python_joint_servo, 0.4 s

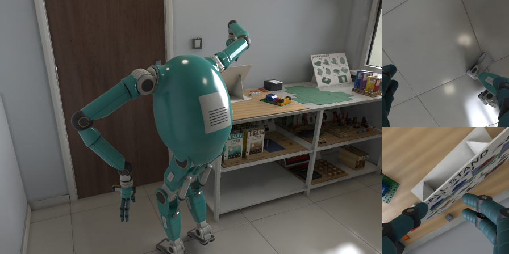R joints 70 111 -48 56 102 -106 -69, 319 -708 1107, -1 0 -100, 77 64 -1, 46, tips 0 -32 146, 12 30 146, -12 30 146. L joints 25 71 -111 106 -21 -38 -107, -12 395 521, 1 -1 -100, 67 -75 1, 126, tips 0 75 145, 12 -74 147, -12 -74 147. Torso joints 449. Base. Camera -1161 990 1480, 70 -61 -38, -66 -75 0
right.servo_j([1.224, 1.932, -0.830, 0.981, 1.774, -1.850, -1.202])
right.gripper.move(0.046)
right.move_thumb(0.000, -0.032, 0.146)
right.move_index(0.012, 0.030, 0.146)
right.move_middle(-0.012, 0.030, 0.146)
left.servo_j([0.435, 1.231, -1.944, 1.855, -0.372, -0.667, -1.863])
left.gripper.move(0.126)
left.move_thumb(0.000, 0.075, 0.145)
left.move_index(0.012, -0.074, 0.147)
left.move_middle(-0.012, -0.074, 0.147)
torso.move(0.449)
base.move(0.000, 0.000, 0.000)

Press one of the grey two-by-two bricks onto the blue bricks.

right.servo_j([1.220, 1.942, -0.834, 0.993, 1.786, -1.846, -1.200])
right.gripper.move(0.045)
left.servo_j([0.431, 1.231, -1.941, 1.853, -0.379, -0.667, -1.859])
base.move(0.090, 0.000, 0.116)
